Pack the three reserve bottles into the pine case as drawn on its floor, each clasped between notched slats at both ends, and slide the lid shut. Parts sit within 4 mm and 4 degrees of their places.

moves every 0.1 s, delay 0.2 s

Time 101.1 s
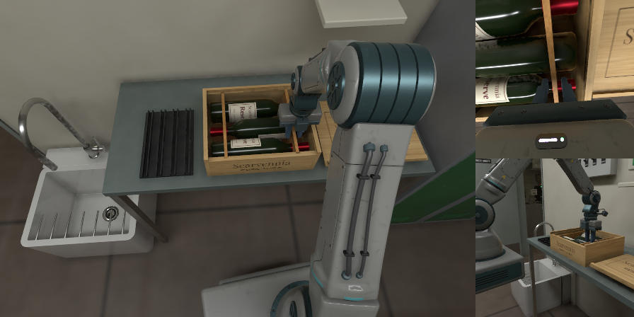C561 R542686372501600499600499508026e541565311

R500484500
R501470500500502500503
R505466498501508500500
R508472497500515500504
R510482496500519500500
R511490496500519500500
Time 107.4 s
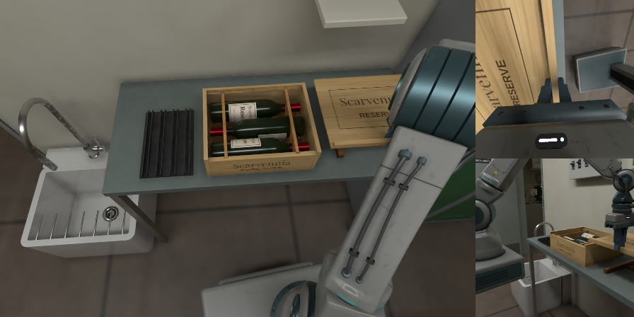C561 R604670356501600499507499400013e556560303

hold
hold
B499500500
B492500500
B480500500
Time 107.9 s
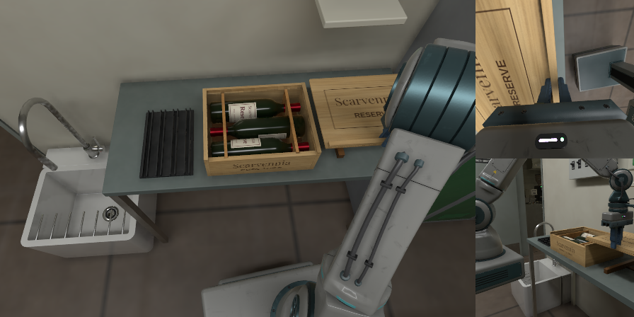C561 R601670356501600499508499400013e554559302

R500498498502500500500 B465500500
B453500499
B444500499
B440500499
B440500499
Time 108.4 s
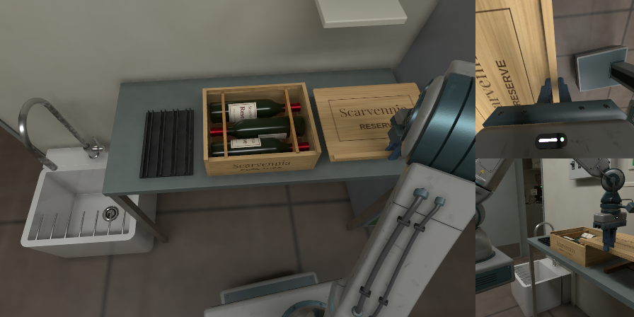C561 R604670343501600499508499400013e557559289

B445500499
R500500501 B454500500
B466500500
B479500500
hold
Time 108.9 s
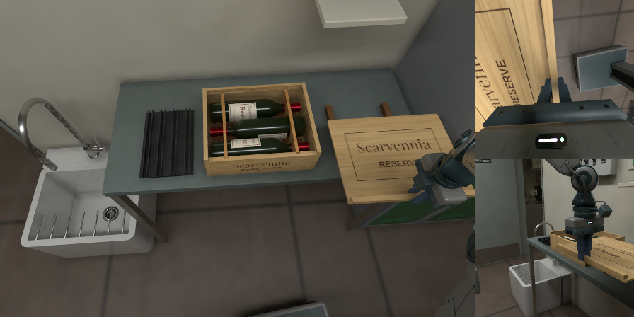C561 R610670313501600500507500400013e563559259

hold
hold
hold
hold
hold
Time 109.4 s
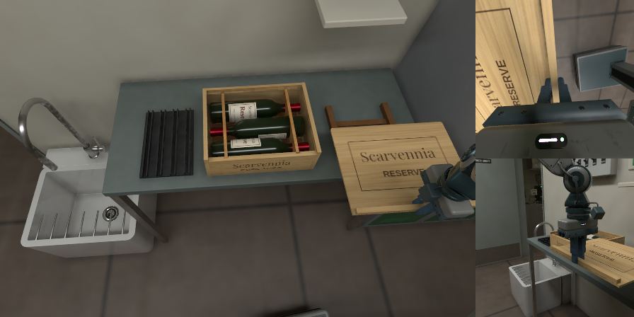C561 R611670308501600500507499400013e564559254

R492499499
R482498498
R469497497502500499500
R460498495502501499500
R454498493
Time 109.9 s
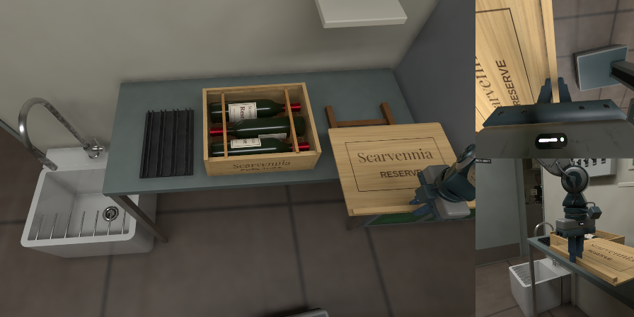C561 R607670308501600500507500400013e562558253

R451498493502500500500
R450499492502500500500
R450499490502501500500
R451500489
R451501487502500501500
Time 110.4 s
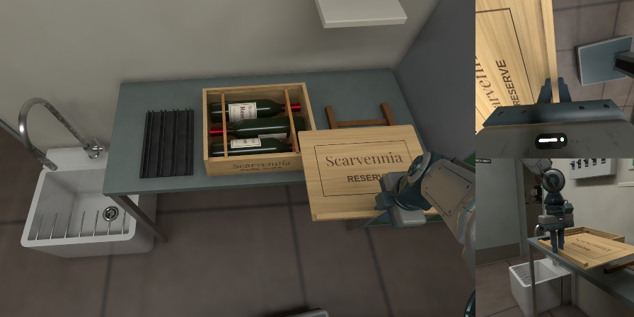C561 R583669304503600502506502400013e551552245

R452502485
R452502484
R453503483501500500500
R453504482
R453506482501500501500
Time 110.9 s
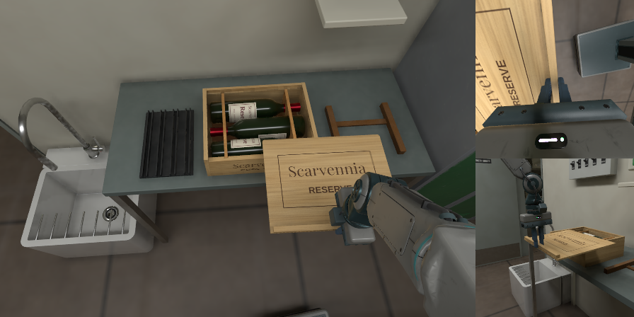C561 R558670296502600504505504400013e542547235

R454509484
R455511487499499501500
R458513490498498501500
R468513494498497501500
R478510497498497501500
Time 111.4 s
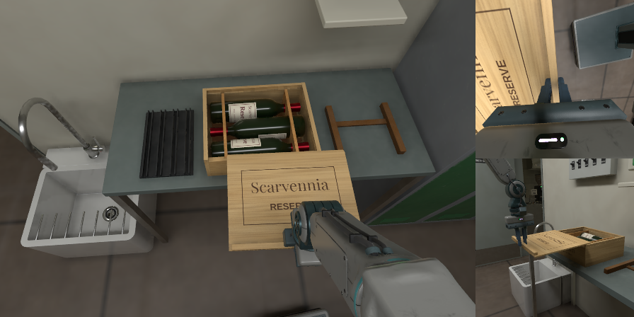C561 R533675287502600504505504400013e534546231

R489505499
hold
hold
hold
hold
